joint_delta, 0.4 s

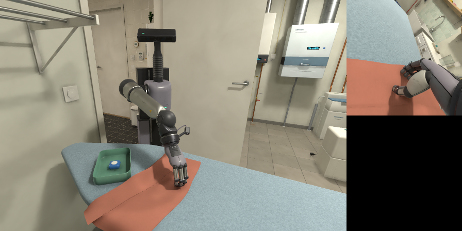R joints 112 16 43 54 -69 -40 35, 701 -109 893, 0 0 -100, 100 1 0, 36, tips 13 15 104, 18 63 105, 3 64 105, -10 63 102. Torso joints 680. Camera 1124 -288 1279, -88 33 -33, 34 94 1

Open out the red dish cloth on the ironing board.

R495497504492503499493499t500500500i499500500m500499500r500500500
